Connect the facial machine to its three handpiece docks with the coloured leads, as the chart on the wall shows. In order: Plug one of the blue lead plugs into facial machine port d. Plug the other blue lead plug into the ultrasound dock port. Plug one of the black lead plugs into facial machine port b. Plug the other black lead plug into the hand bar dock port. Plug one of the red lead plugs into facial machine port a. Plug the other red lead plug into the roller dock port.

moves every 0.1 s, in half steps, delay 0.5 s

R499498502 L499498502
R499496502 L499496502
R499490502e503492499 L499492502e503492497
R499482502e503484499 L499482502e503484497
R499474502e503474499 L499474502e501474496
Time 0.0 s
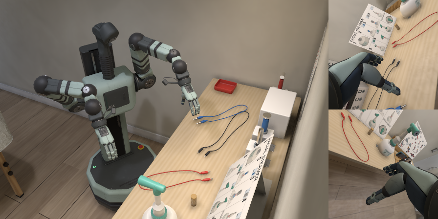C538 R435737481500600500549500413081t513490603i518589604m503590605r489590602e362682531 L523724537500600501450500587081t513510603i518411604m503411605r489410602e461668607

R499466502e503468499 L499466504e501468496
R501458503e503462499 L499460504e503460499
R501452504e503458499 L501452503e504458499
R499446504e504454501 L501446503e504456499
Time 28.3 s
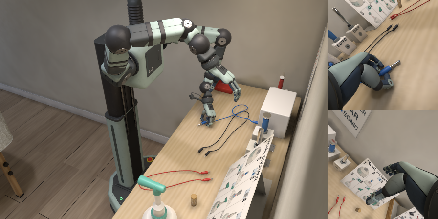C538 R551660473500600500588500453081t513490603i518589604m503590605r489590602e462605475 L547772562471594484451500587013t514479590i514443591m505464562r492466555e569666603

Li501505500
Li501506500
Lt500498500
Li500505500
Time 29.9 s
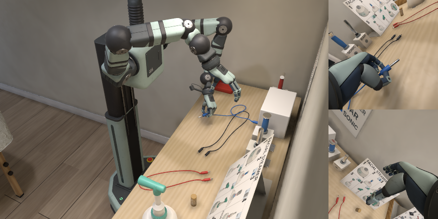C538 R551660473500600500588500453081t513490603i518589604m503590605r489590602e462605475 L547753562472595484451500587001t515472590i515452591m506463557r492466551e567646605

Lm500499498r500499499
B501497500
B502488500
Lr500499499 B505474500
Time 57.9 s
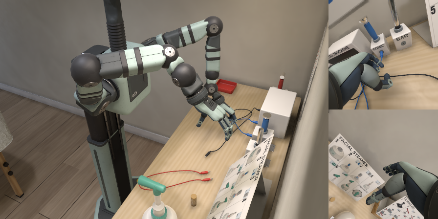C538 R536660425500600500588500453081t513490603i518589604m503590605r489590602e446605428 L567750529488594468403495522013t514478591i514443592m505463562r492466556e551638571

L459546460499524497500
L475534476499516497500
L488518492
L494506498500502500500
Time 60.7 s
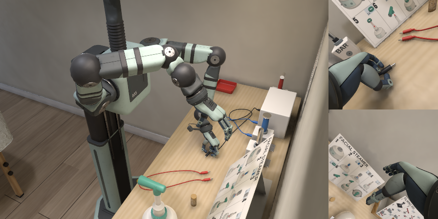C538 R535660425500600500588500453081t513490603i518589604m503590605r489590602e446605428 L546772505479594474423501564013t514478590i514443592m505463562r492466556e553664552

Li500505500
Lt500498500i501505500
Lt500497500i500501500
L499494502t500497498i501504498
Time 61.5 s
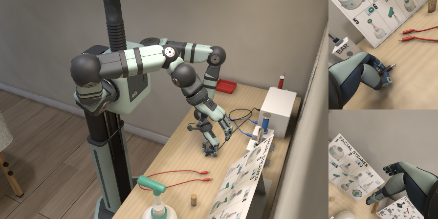C538 R536660425500600500588500453081t513490603i518589604m503590605r489590602e446605428 L546772505479594474423500564003t515473591i516452592m505463562r492466556e553663552

L513436505502452505500t503480488i504519486r500500498
L517450506501448504500t502484491i503516489m500500497r500500498
L519472507501448504500t502483490i503517488r500500498
L521486507501448504500t502481488i504519486m500500498r500500498
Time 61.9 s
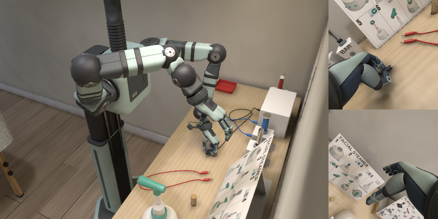C538 R536660425500600500588500453081t513490603i518589604m503590605r489590602e446605428 L546767505481594473418499557001t515472590i516453592m505463560r492466554e553658552

L525490507500446506500t503479485i505521483m500500498r500500498
L527494508500446506500t503477483i505522481m500500498r500500498
L526496509501446504500m500500498r500500498
L526500509501446504500m500499498r500499498
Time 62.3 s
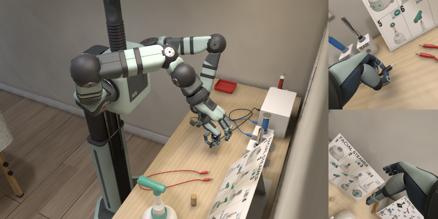C538 R535660425500600500588500453081t513490603i518589604m503590605r489590602e446605428 L550757506488594468403495524001t515471591i516453592m505463556r492466551e552649553

L527502508501446504500
L528504506501444504500t503478485i505521482
L530506504499446504500t502482489i504518487m500500499r499499499
L537512505499446504500t502487492i503514490m500499498
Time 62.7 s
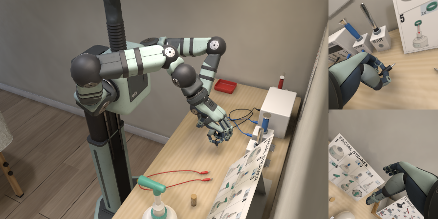C538 R536660425500600500588500453081t513490603i518589604m503590605r489590602e446605428 L556755507497594465401491485001t515471591i515453592m505463554r492466549e552652548

L543518505497446503500t501489494i502512492m500500499
L542524500497448503500r500499499
L540528500497450503500t502486492i503514490r500499500
L532524499497458503500t501488493i501513491m500500501
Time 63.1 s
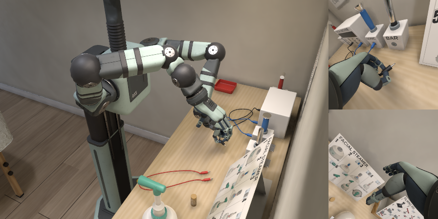C538 R535660424500600500588500453081t513490603i518589604m503590605r489590602e446605428 L563756508507594466415488448001t515471591i515453592m505462553r492465547e550656542

L523516500497470501500t502485491i502515489
L513508500498482499500t502484491i503516489
L504502501t502488493i502513491
L499500502500498500500t502489494i502512492
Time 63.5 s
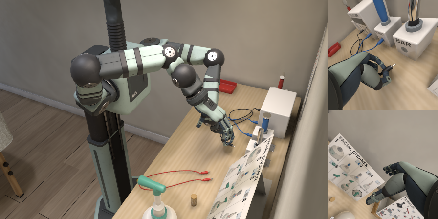C538 R536660425500600500588500453081t513490603i518589604m503590605r489590602e446605428 L572761508518593469442484420001t515472591i517453592m505462552r491464546e549662538

hold
hold
hold
L507500498
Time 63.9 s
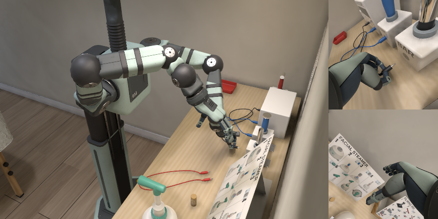C538 R535660424500600500588500453081t513490603i518589604m503590605r489590602e446605428 L576764507522593470454483413001t515471590i516453592m505462552r491463547e548666536

L513500494
L515500493
L515500493
L512500496
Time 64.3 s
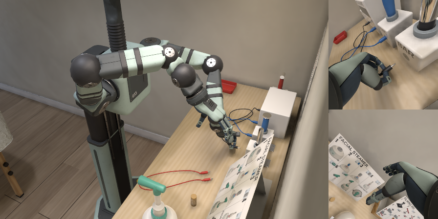C538 R535660424500600500588500453081t513490603i518589604m503590605r489590602e446605428 L576764507522593471455483413001t515471590i516453592m505462552r491463547e548666536

L505498498
L500498500
L499498502
hold
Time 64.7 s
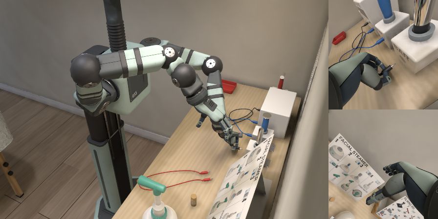C538 R535660424500600500588500453081t513490603i518589604m503590605r489590602e446605428 L579764506521593471455483413001t515471590i516453592m505462552r491463547e547667535

hold
L507498498
L512498496
L512498496
L508498496
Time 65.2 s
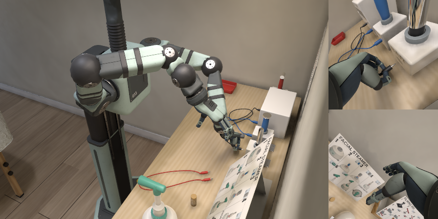C538 R535660424500600500588500453081t513490603i518589604m503590605r489590602e446605428 L580764505522593470455483413001t515471590i516453592m505462552r491463547e547667535

L508498496
L505498498
hold
hold
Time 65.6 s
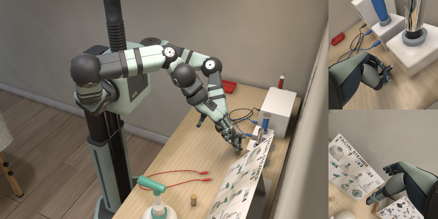C538 R535660424500600500588500453081t513490603i518589604m503590605r489590602e446605428 L582764504522593471455483413001t515471590i516453592m505462552r491463547e547667534

hold
L504498499
L507496498t502488495i503513491
L508496496t502486493i503515489
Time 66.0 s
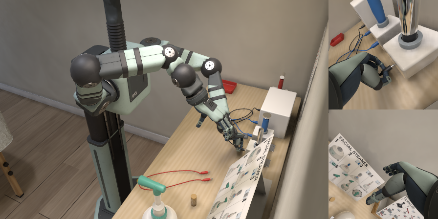C538 R535660424500600500588500453081t513490603i518589604m503590605r489590602e446605428 L583764504521593470455483413001t515471590i516453592m505462552r491463547e546668533

L511494493t503483491i504517486
L513496492t504481489i505519485
L513496492t504479487i505520482
L516496491t505477485i506522480
L519496490t505477485
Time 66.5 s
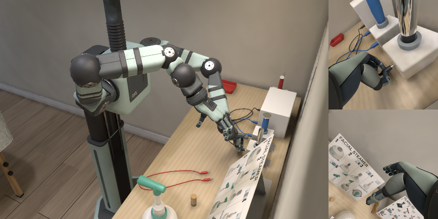C538 R535660425500600500588500453081t513490603i518589604m503590605r489590602e446605428 L584764503521593471455483413001t514472590i515453592m505462552r491463547e546668533

L519496490
hold
hold
L501498503
